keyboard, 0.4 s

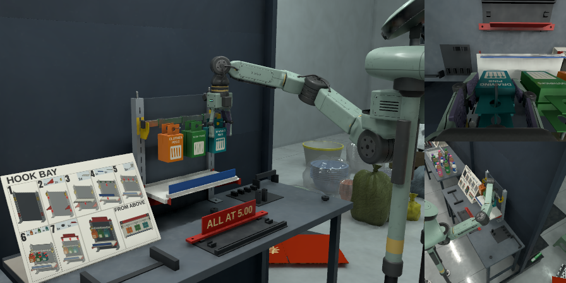R 27 271 1558, -1 100 0, -72 0 -69, 65. Base. Camera 575, 0 19 98, 100 0 0

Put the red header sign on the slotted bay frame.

> z13
